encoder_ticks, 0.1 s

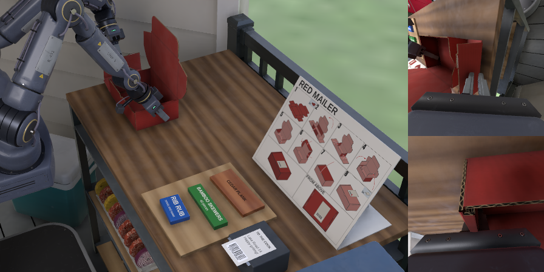R joints -40 55 -36 107 0 -2 19, 554 -102 885, 54 0 -84, 0 100 0, 9. L joints -16 60 -61 82 -113 -84 124, 530 225 931, 3 -63 -78, 3 78 -63, 10. Torso joints 548. Base. Camera -73 -1542 2043, 37 69 -62, 88 -47 1
1588,2679,1633,3268,2048,2024,2261,9,1869,2726,1356,2984,758,1098,3459,10,548,0,0,2048

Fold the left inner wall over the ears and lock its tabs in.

1594,2702,1636,3275,2052,1983,2264,9,1762,2700,1322,3048,766,1194,3462,44,546,0,0,2048
